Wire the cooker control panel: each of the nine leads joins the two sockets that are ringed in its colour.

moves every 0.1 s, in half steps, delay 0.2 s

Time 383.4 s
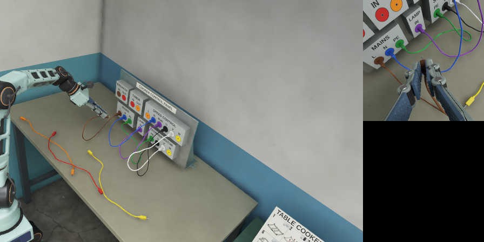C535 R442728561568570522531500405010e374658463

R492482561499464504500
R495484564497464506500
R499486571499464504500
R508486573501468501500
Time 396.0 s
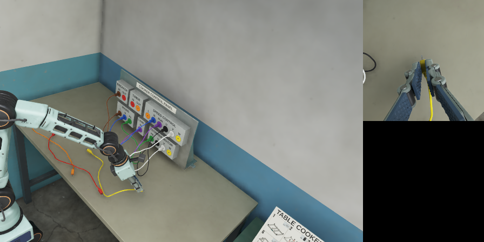C535 R499748471543589517536500407010e390653438

R496496568497464506500
R503498566504466496500
R512498563511468488500
R523500563515470484500
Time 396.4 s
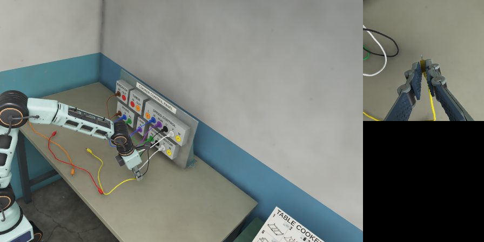C535 R498747486532592522559500419010e397654443

R540504565517476483500
R560508573518486481500
R571510579521496481500
R573510580521500481500
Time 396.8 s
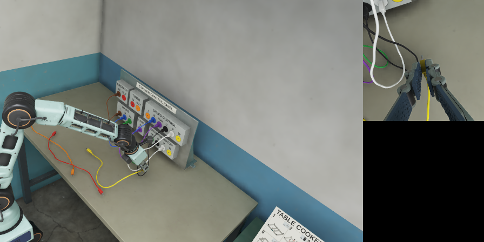C535 R504748500536585539573500432010e401656445

R560508576519502483500
R537506571514502485500
R520502560510500490500
R512498542506500494500
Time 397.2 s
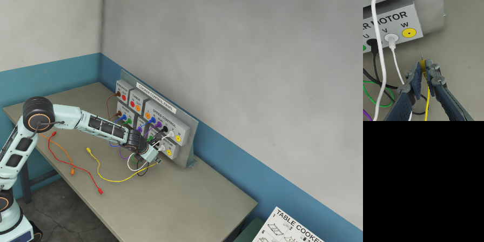C535 R518750517545574550574500432010e413661450

R512500528
R509500517
R507500507
R504498504
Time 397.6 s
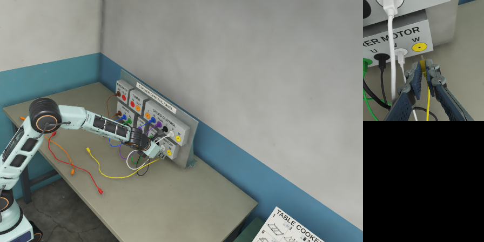C535 R521750526548571552574500432010e416663453

hold
hold
R500500500
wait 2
R506500506
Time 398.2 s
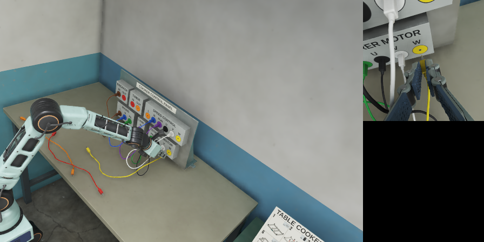C535 R522750527548571552574500432010e417664454

R509500511
R512500514
R510500512
R512500511
R509500511
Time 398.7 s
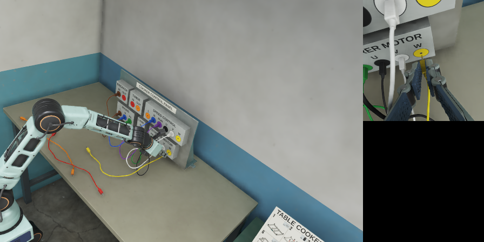C535 R523750529548571552574500432010e419665456

R507500507
hold
hold
R510500510501500499500
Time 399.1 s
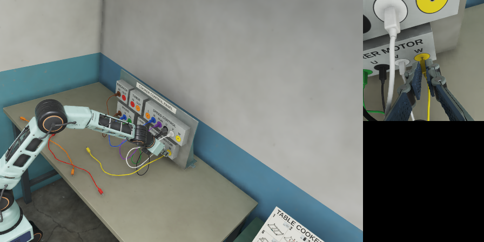C535 R525750530547571552574500433010e420667457

R516500518503500497500
R519502521
R522502523504502496500
R519502521
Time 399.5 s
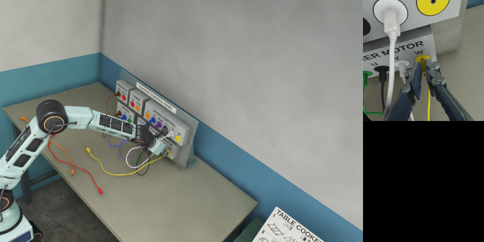C535 R526750531547571552574500433010e421667458

hold
hold
hold
R510502510
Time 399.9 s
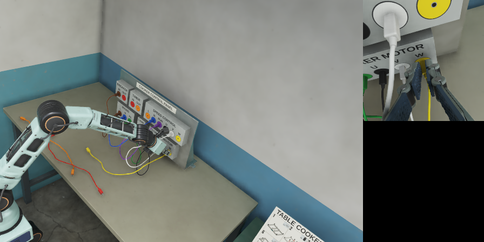C535 R526750532547571552574501432010e421668459

R503502503501500496516
hold
R501502501
hold
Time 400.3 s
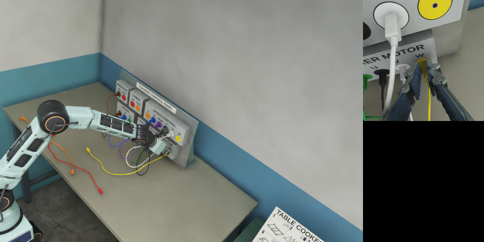C535 R527750532548570552574500432016e421668458

hold
hold
hold
R493490493
R484480482499500501500
